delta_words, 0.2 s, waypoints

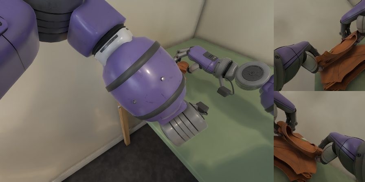R 158 277 409, -48 70 53, -47 -71 52, 14, tips 15 32 124, 21 61 125, 4 61 125, -13 61 122. L 35 278 329, -22 71 67, 22 71 -67, 15, tips 15 -32 124, 21 -62 126, 4 -62 125, -13 -62 122. Base. Head 6 46. Camera 1147, 0 72 70, 100 0 0

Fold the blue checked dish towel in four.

R left 1 up 2 open 8t500495500i500505500m500505500r500506500 L up 2 away 1 tipaway 0 open 7t500504500i500496500m500496500r500496500 B500500500 E499500
